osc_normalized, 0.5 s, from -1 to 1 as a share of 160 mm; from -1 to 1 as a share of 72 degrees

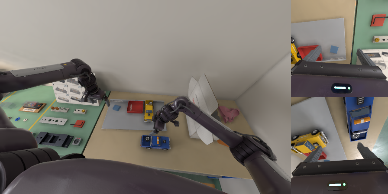R 410 32 141, 0 37 -93, -100 0 0, 110. L 456 416 212, 0 0 -100, 0 100 0, 110. Base. Camera 132 23 762, 63 14 -77, 22 -98 0

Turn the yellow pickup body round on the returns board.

[-0.005, -0.007, 0.002, 0.000, 0.000, 0.000, -1.00, -0.004, -0.008, 0.006, 0.000, 0.000, 0.000, -1.00, 0.175, 0.252, -0.065]
